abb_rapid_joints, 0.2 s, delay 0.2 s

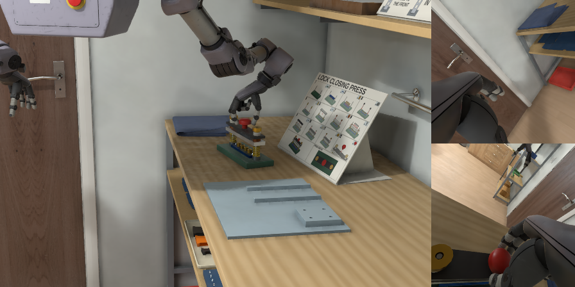R joints 40 18 53 50 -104 -102, 546 -340 127, 1 0 -100, -12 99 0, 39, tips 15 23 125, 23 77 126, 5 76 126, -11 40 66, -27 38 60. L joints -34 33 137 11 -63 26, 320 340 175, 0 0 -100, -100 0 0, 96, tips 15 12 123, 26 -105 124, 5 -106 125, -16 -106 122, -40 -102 103. Torso joints 605. Base. Camera -1368 -649 589, 94 20 -27, 21 -98 1
T_ROB_R: MoveAbsJ [40.2,17.7,52.7,49.8,-103.5,-102.0], vmax, fine, tool0;
T_ROB_R: g_MoveTo 38.5;
T_ROB_R: Set_thumb [15.2,22.9,124.8];
T_ROB_R: Set_index [23.2,77.4,125.7];
T_ROB_R: Set_middle [5.0,75.5,125.9];
T_ROB_R: Set_ring [-11.3,40.3,65.9];
T_ROB_R: Set_little [-27.1,37.8,59.5];
T_ROB_L: MoveAbsJ [-33.9,32.8,136.8,11.3,-63.5,26.2], vmax, fine, tool0;
T_ROB_L: g_MoveTo 96.0;
T_ROB_L: Set_thumb [15.0,12.0,123.1];
T_ROB_L: Set_index [25.9,-105.4,124.4];
T_ROB_L: Set_middle [5.0,-106.2,125.3];
T_ROB_L: Set_ring [-16.1,-106.4,121.7];
T_ROB_L: Set_little [-39.7,-102.0,103.2];
Set_torso [604.9];
Set_base [0.0,0.0,0.0];

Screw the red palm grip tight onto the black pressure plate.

T_ROB_R: MoveAbsJ [40.2,17.7,52.6,49.7,-103.6,-101.7], vmax, fine, tool0;
T_ROB_R: g_MoveTo 20.0;
T_ROB_R: Set_thumb [17.1,44.3,118.9];
T_ROB_R: Set_index [22.2,65.9,123.6];
T_ROB_R: Set_middle [5.0,64.8,122.6];
T_ROB_R: Set_ring [-11.3,40.3,62.9];
T_ROB_R: Set_little [-27.1,37.8,56.5];
T_ROB_L: MoveAbsJ [-33.9,32.9,136.8,11.4,-63.5,26.2], vmax, fine, tool0;
Set_base [-0.1,-0.1,0.0];
